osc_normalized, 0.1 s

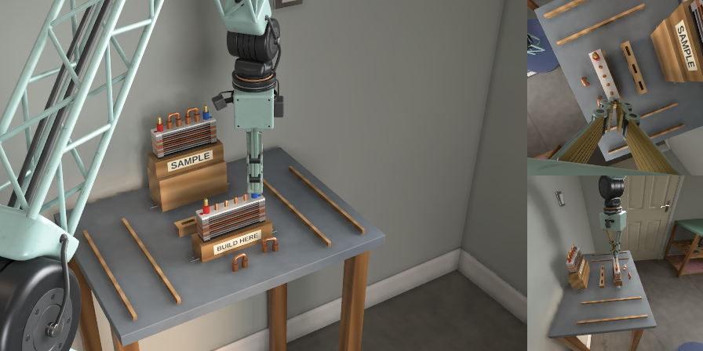R 554 -605 951, 1 1 -100, 86 -50 0, 7. Base. Camera -597 18 1795, 74 -41 -53, -49 -87 -1

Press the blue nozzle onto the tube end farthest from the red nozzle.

[0.000, 0.001, 0.014, 0.000, 0.000, 0.000, 1.00, 0.000, 0.000, 0.000]
